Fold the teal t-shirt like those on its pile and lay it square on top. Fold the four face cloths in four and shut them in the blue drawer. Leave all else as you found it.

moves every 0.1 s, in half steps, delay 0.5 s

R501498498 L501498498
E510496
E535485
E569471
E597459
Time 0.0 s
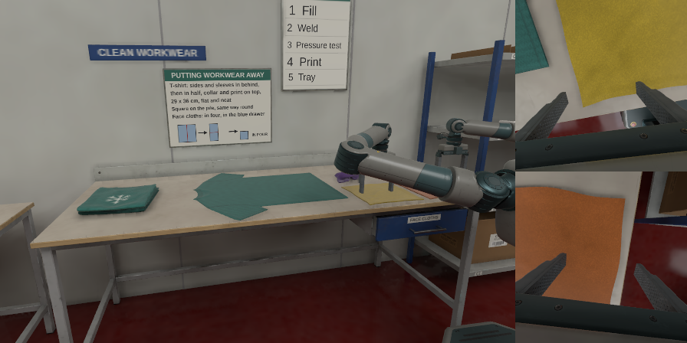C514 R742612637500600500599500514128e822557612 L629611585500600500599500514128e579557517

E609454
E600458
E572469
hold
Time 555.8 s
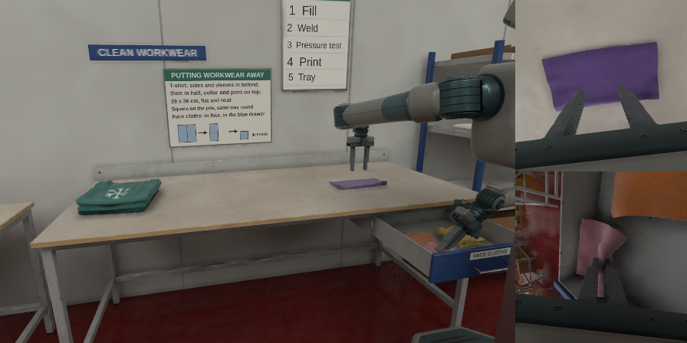C514 R666651516430570485569571514010e793598554 L629602649499600500598501520062e590526575

R538504506
R529500506
hold
hold
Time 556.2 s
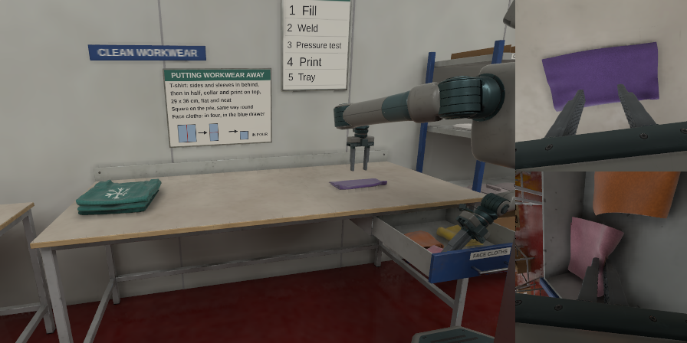C514 R673655518431570485569571514010e801595554 L629602649499600500598501520062e590526575

R502498498
hold
hold
R500500498502500498500
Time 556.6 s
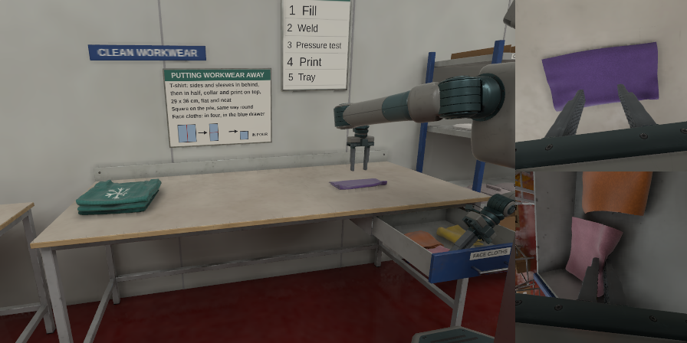C514 R680655519430570485569571514010e806592555 L629602649499600500598501520062e590526575

hold
R498498498500500500503
R498496500500500500500
R500496500500500500509
R500496498
R500498498502500498503
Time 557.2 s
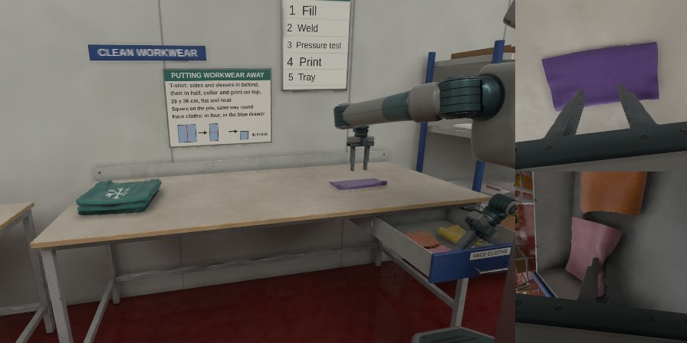C514 R680655519431571485569571514010e806592554 L629602649499600500598501520062e590526575

R498498498
hold
hold
hold
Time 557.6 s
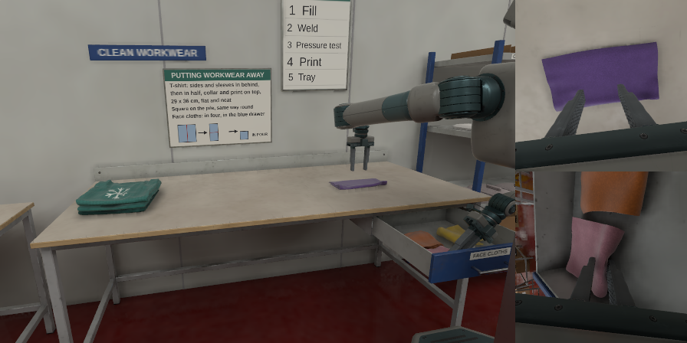C514 R680655519431571485569571514023e806592555 L629602649499600500598501520062e590526575

hold
hold
hold
hold
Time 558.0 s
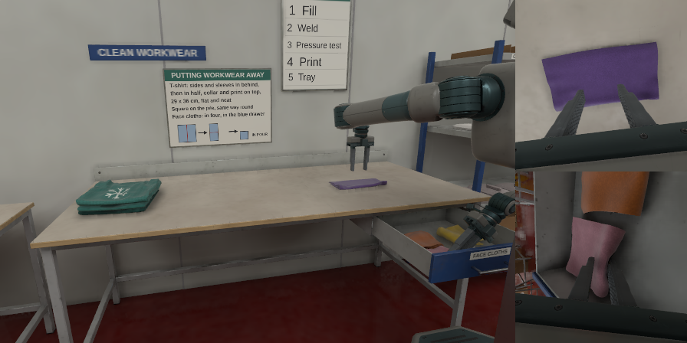C514 R680655519431571486570570515026e806593554 L629602649499600500598501520062e590526575

hold
R508490500
R518480502500500502500 L500500498500498498500
R533464507 L500502498
R543452511498500500500 L500506498
R545440520499500494500e533458536 L500510498
R540434531503500486500e514458550 L500514498
R527434553504500480500e489458571 L500516498
R515436571506500475503e467456587 L500516498
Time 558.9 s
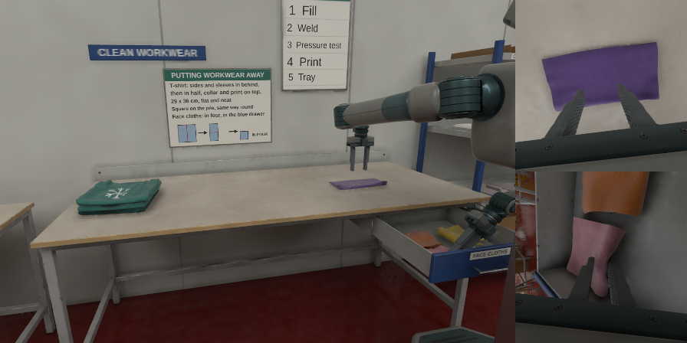C514 R682653519431571486569570515026e808591555 L629602649500600500598500520062e589526574

R508440584506500473500e452450598 L498514498
R508438588506500471500e445442601 L498512498
R514436585506500473500e450434598 L498510498
R520432578506500473500e458428591 L500510498502500500500
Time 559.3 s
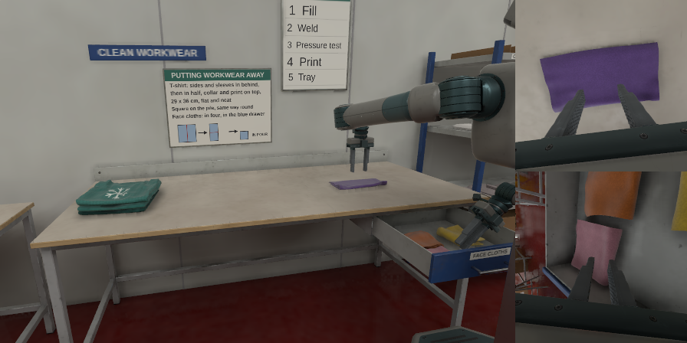C514 R689643523434574486572567515026e813584561 L629604649500600500598500521062e590527574

R527428575506500475500e465420585 L501510496
R531424572506500475500 L501510496
R536424571506500475500 L500510498
R538426570506500475500 L500510498
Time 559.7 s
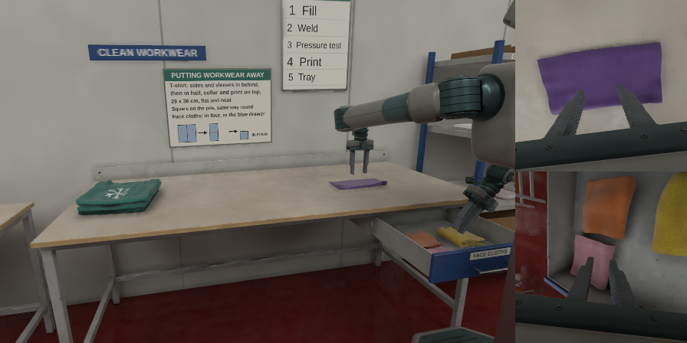C514 R691633538446584489582555517029e805575577 L629607649500600500598500521062e590529574

R540432570506500475500 L500508498
R542438571506500475500 L500508498
R543446575505500477500 L500508498
R543456577505500479500 L500510498
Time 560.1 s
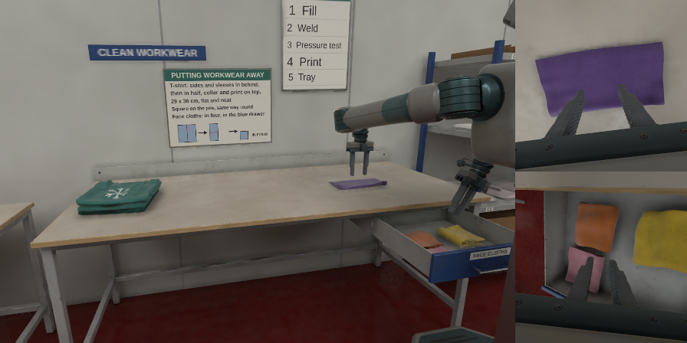C514 R696621551459591492589542518029e801562590 L629609649500600500598500520062e590530574

R544462579504500482500e527424518 L501512496
R544468579503500486500 L501512496
R546470582503500488500 L501512496
R547472584503500488500 L501510496
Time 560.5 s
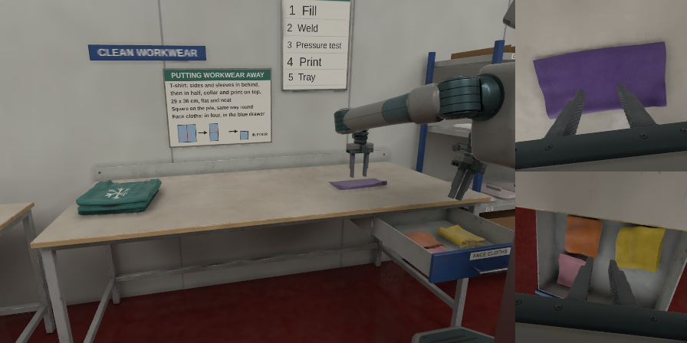C514 R703610563473596495594528519029e800547599 L629611649500600500598500520062e590531574

R549474586503500488500 L501512496
R548476588503500488500 L501512496500500500503
R548478588503500488500 L501512496
R550480589505500489500 L503512497
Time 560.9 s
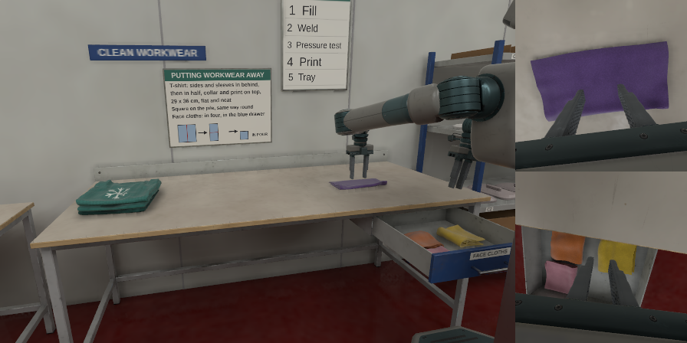C514 R711603576482598497596518520029e805536601 L629614649500600500598500520062e591532574

R552482589505500489500 L503512497
R554484592505500489500e520468494 L503512497
R551488587502500490500e515472495 L501510496
R545492577502500490500 L501510496
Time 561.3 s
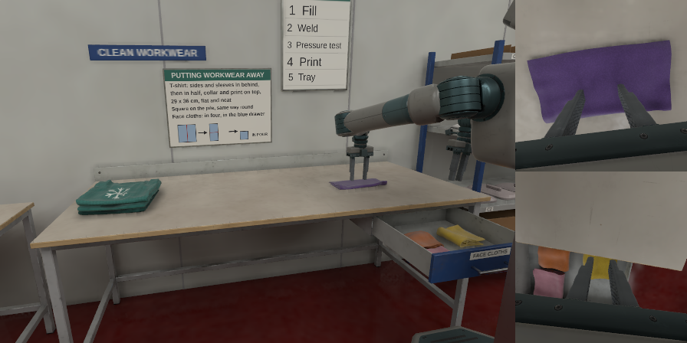C514 R719599591489599497597511520029e811528599 L629616649500600500598500520065e591534574

R536496561 L501508496
R525496544503500495500 L501506496
R515496526
L501500496500500500497
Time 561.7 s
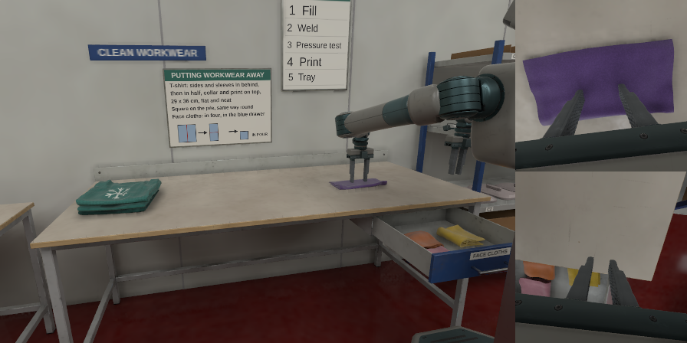C514 R728597607495600499598505520029e816523598 L630618649500600500598500520065e592535574

R502498502 L501498496500500500509
hold
hold
L498498498
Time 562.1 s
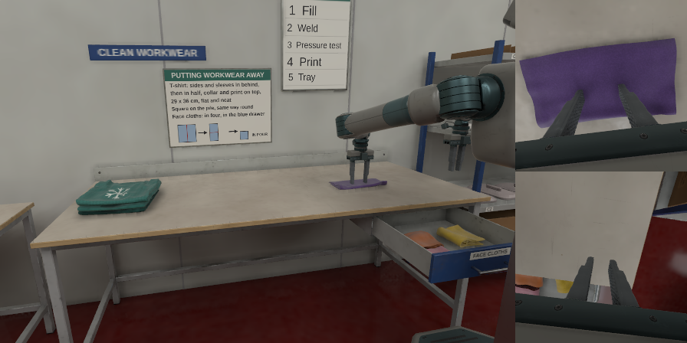C514 R734596617499600499598501520029e817521597 L630620649500600500598500520065e592535573

hold
hold
hold
hold
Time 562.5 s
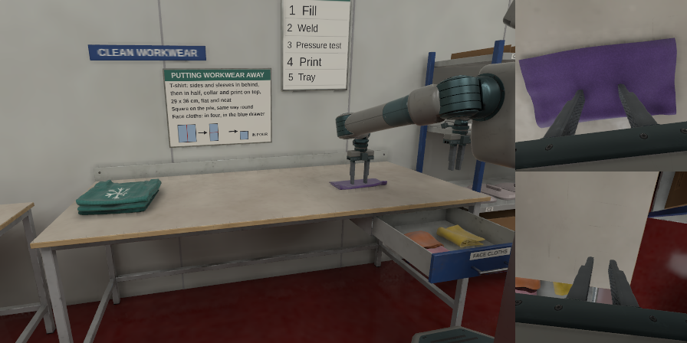C514 R735596618499600500598501520029e817521597 L630620648500600500598500520064e592536573

hold
hold
R498496498 L498500498
L498502498
L498504498
L498506498
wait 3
L498504498
L498504498500500500494
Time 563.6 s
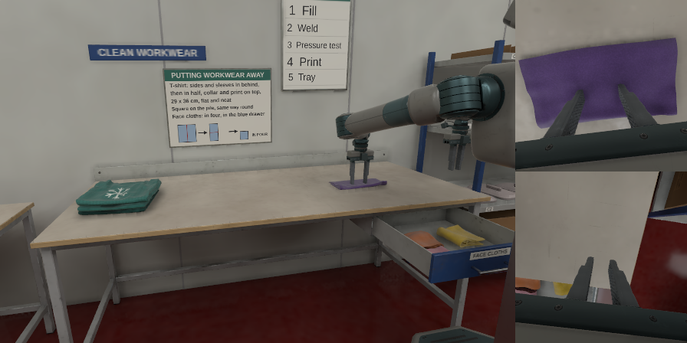C514 R734596618499600500598501520029e817521597 L630620648500600500598500520064e592536573

hold
hold
hold
L499504496500500500494
hold
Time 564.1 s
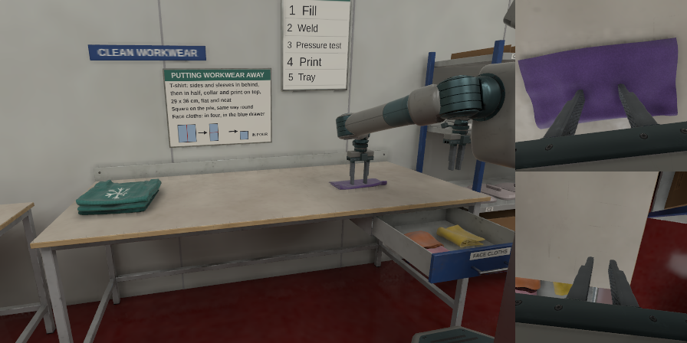C514 R734596618499600500598501520029e817521597 L630621648500600500598500520062e592536573

hold
hold
L499504496500500500494
hold
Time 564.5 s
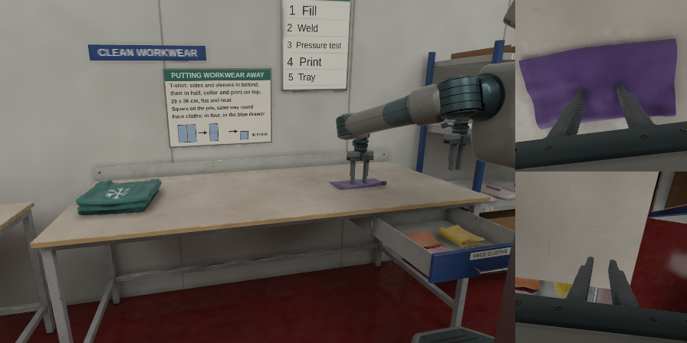C514 R734596618499600500598501520029e817521597 L630621648500600500598500520052e592536573

hold
hold
L500504498500500500494
hold
L500504498500500500497
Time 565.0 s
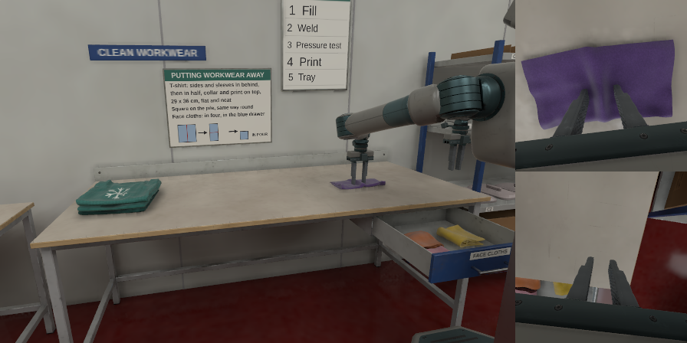C514 R734596618499600500598501520029e817521597 L630621648500600500598500520047e592536573

L499504496500500500490
L499504496500500500494
L499504496500500498503
L499504496500500498495
hold
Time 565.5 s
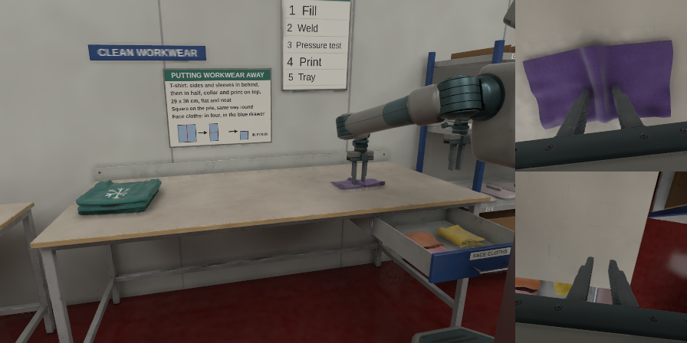C514 R734596618499600500598501520029e817521597 L630621648500600500598500520039e592536573

L500504498500500500500
L500504498
L500504498500500500494
hold
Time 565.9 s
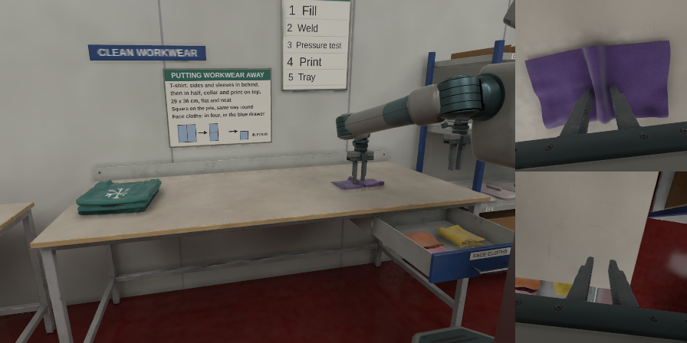C514 R734596618499600500598501520029e817521597 L630621648500600501598500520034e592536573

hold
hold
L501504496500500500494
hold
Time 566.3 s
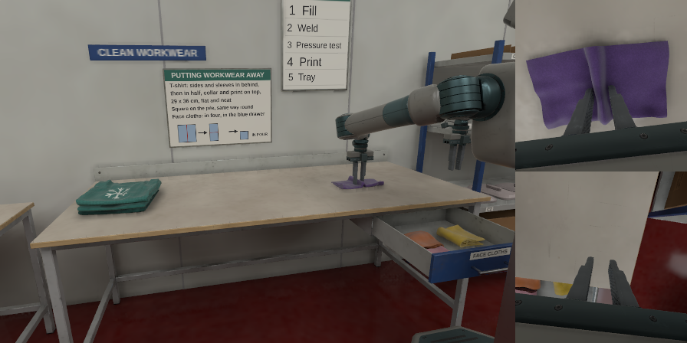C514 R734596618499600500598501520029e817521597 L630621648500600501598500520023e592536573

hold
hold
L498504498500500500494
hold
L498504498500500500496
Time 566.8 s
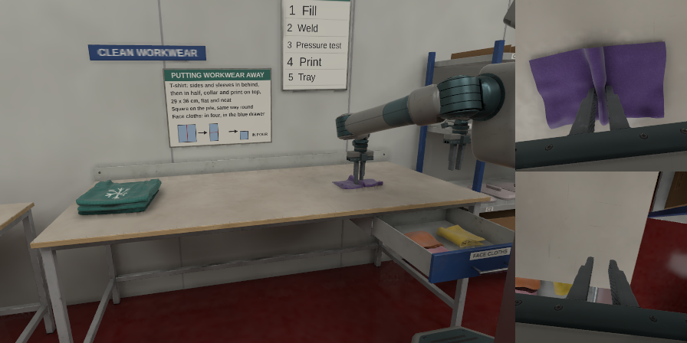C514 R734596618499600500598501520029e817521597 L630621648500600501598500521018e592536573

hold
L501504496500500500495
hold
hold
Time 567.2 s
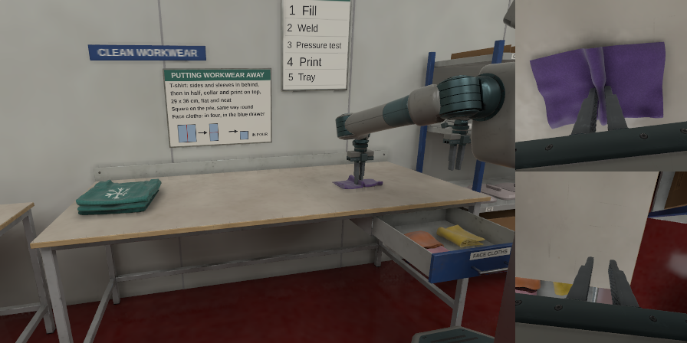C514 R734596618499600500598501520029e817521597 L630621648500600501598500521014e592536573

hold
L500504498498500498496
hold
hold
L501504496500500500500
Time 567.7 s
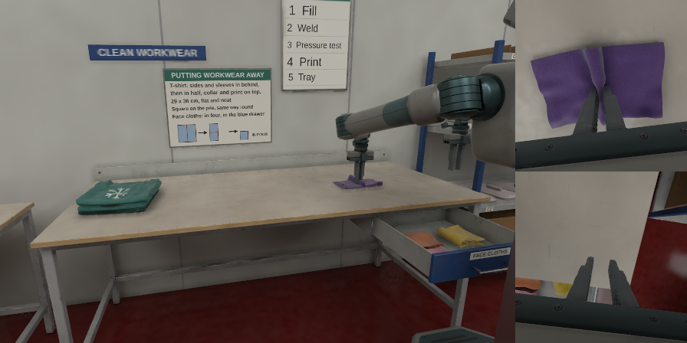C514 R734596618499600500598501520029e817521597 L630620648500600501598500521012e592536573

hold
hold
hold
L500492498
L500484498
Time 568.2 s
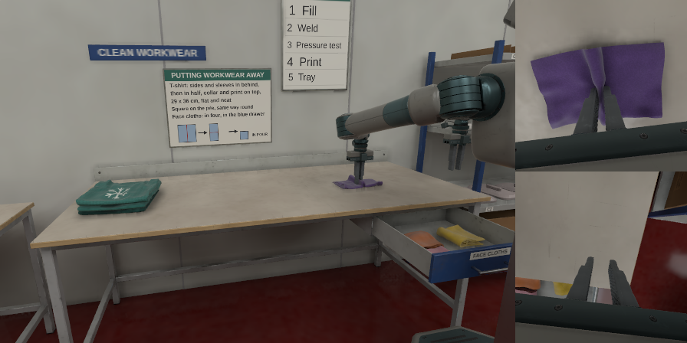C514 R734596618499600500598501520029e817521597 L630620648500600500598500521011e592536573

L501468496
L501452496500500500497
L501436496500500500497
L498426498
L498422498
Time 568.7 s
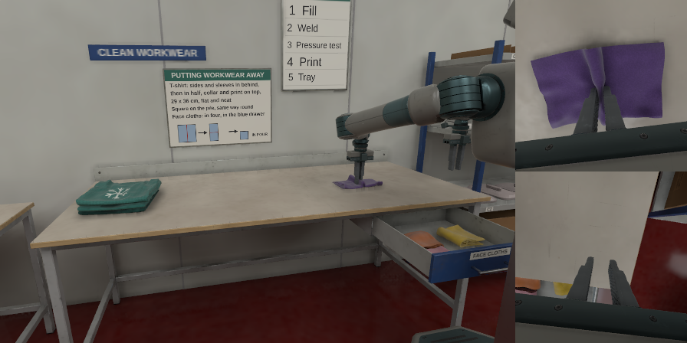C514 R734596618499600500598501520029e817521597 L630620648500600500598500521011e592536573

L498420498
L500420498e496456507
L500420498
L500426498500500500497
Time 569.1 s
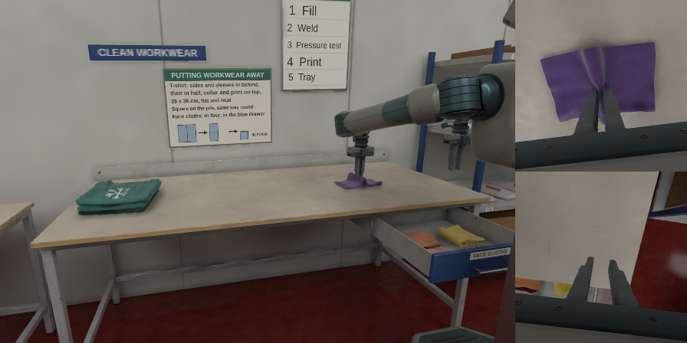C514 R734596618499600500598501520029e817521597 L630612648500600500598500521010e590531573

L501434496
L501448496
L499462496
hold
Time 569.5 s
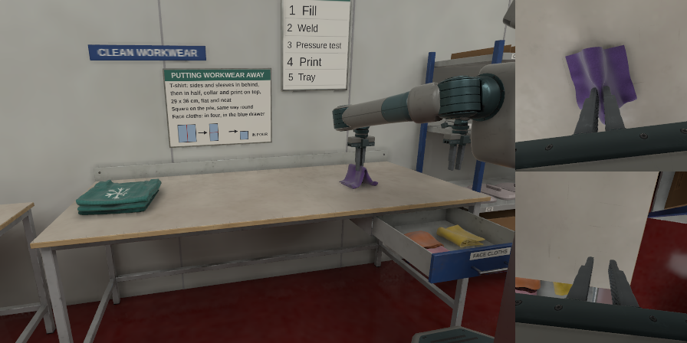C514 R734596618499600500598501520029e817521597 L630599648500600500598500521010e588524574

L500488498
hold
hold
hold
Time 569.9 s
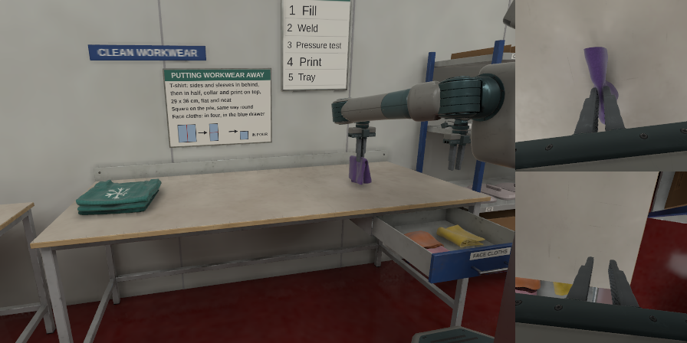C514 R734596618499600500598501520029e817521597 L630589648500600500598500521010e587519574

hold
hold
L498498498
hold
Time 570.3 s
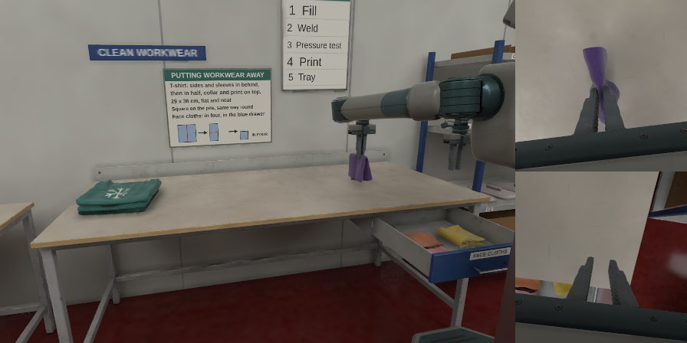C514 R734596618499600500598501520029e817521597 L630587648500600500598500521010e587519574

hold
hold
hold
hold
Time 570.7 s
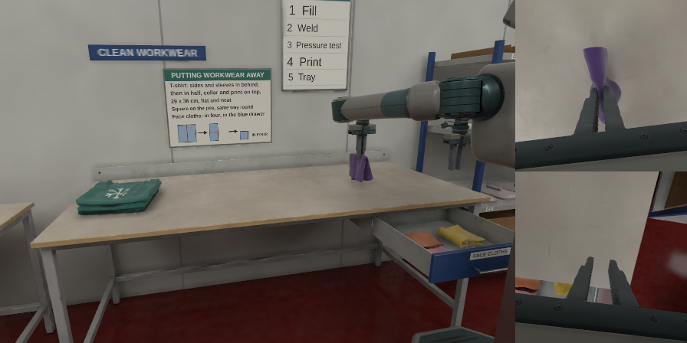C514 R734596618499600500598501520029e817521597 L630587648500600500598500521010e587519574

L505498485
L510496472
L518496453500500498500
L526494436
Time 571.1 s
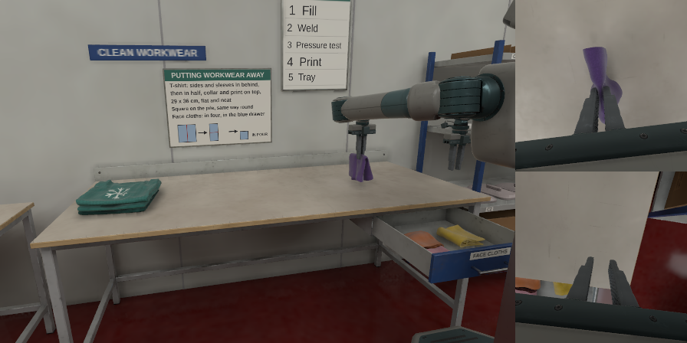C514 R734596618499600500598501520029e817521597 L630587648500600500598500521010e587519574

L536494420501502496500e466502476
L542492411
L547492406499500496500
L551494405499500496500
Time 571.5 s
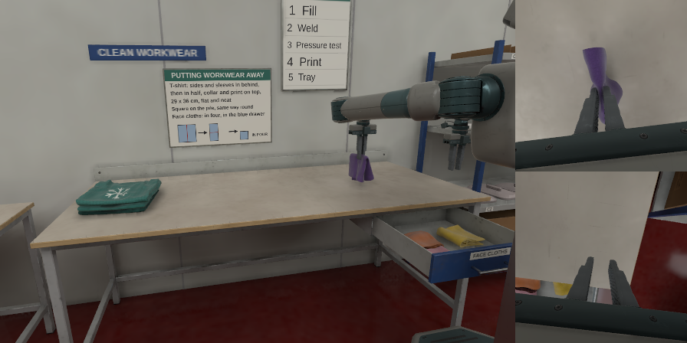C514 R734596618499600500598501520029e817521597 L631587646500600500598500521010e585519573

L553496407499500496500
L556496410499500496500
L558496410499500496500
L560498413499500496500
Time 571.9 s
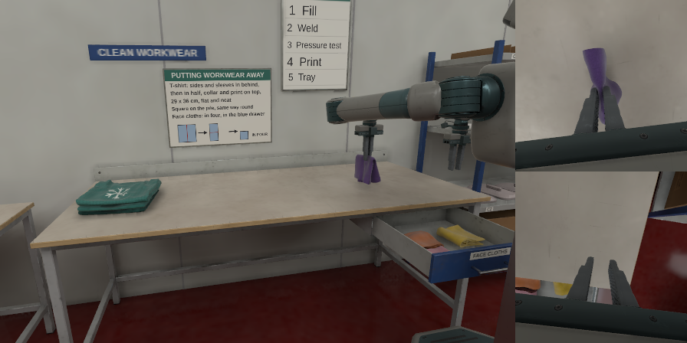C514 R734596618499600500598501520029e817521597 L637586633501600501598499520010e578520568

L561498415499500496500
L563498418499500496500e509508506
L565498420499502494500e512508509
L564498422
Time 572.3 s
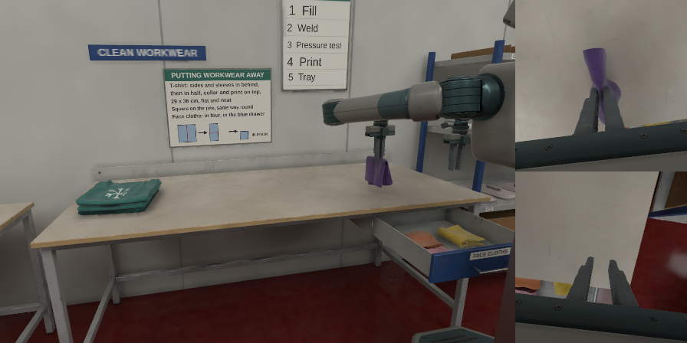C514 R734596618499600500598501520029e817521597 L646585618503600502598497520010e575522565

L566498422500500492500
L568500421501500488500
L573502420501500486500
L575502418503500484500
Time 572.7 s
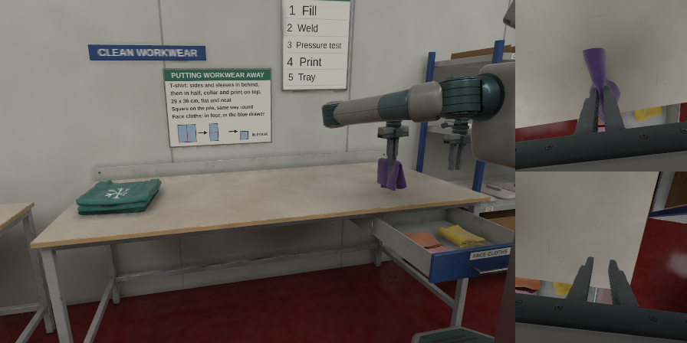C514 R734596618499600500598501520029e817521597 L656585603505600502598495521010e576523566

L579502417503500484500
L583504418503500484500
L584504422501500484500
L588504427501502484500
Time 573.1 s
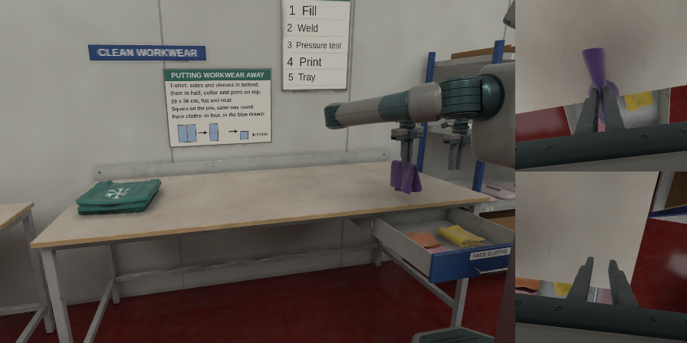C514 R734596618499600500598501520029e817521597 L667585590510599502597490520010e579526568

L588506433501502484500
L588506441503500484500
L590506454503500484500
L591506467504500482500
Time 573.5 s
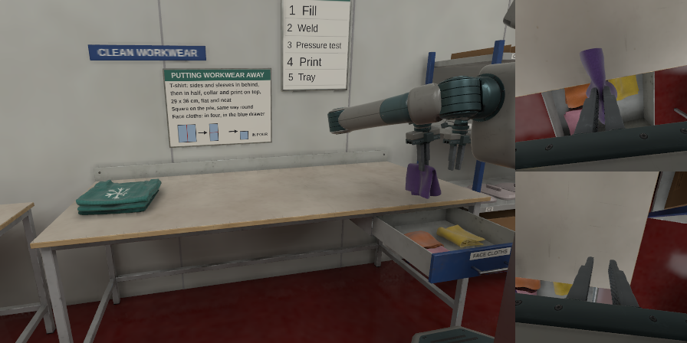C514 R734596618499600500598501520029e817521597 L681586577518598505596481520010e586532571

L592506481504500480500e559538513
L592508493505500479500
L596508502505500477500
L601508506506500475500
